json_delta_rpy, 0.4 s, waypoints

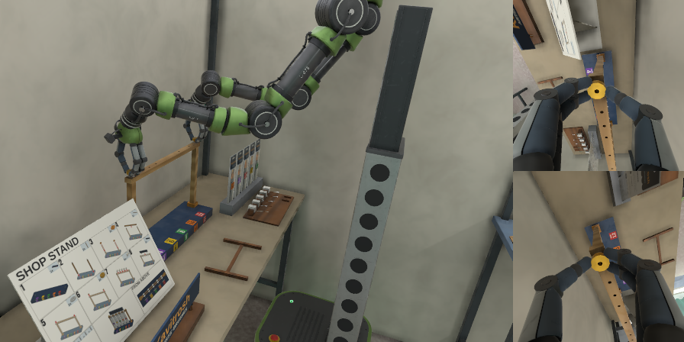R 604 87 336, -4 1 -100, -98 21 5, 17, tips 0 -17 144, 12 16 146, -12 18 146. L 588 514 338, -5 1 -100, 98 -21 -5, 17, tips 0 17 144, 12 -17 146, -12 -17 146. Base. Camera -125 1424 794, 30 -88 -36, -93 -36 10

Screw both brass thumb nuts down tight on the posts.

{"right": {"position": {"x": -1.8, "y": -2.3, "z": 0.9}, "rotation": {"roll": -0.5, "pitch": -0.5, "yaw": -52.4}, "grip": 0.01, "thumb": {"thumb_x": 0.0, "thumb_y": 8.1, "thumb_z": -2.0}, "index": {"index_x": 0.0, "index_y": -6.0, "index_z": -2.0}, "middle": {"middle_x": 0.0, "middle_y": -7.0, "middle_z": -2.0}}, "left": {"position": {"x": -1.5, "y": -1.8, "z": 0.3}, "rotation": {"roll": -0.5, "pitch": -0.5, "yaw": -52.7}, "grip": 0.01, "thumb": {"thumb_x": 0.0, "thumb_y": -9.9, "thumb_z": -3.9}, "index": {"index_x": 0.0, "index_y": 8.4, "index_z": -3.1}, "middle": {"middle_x": 0.0, "middle_y": 9.5, "middle_z": -3.1}}, "base": {"forward": 0.0, "left": 0.1, "turn_left": 0.0}}
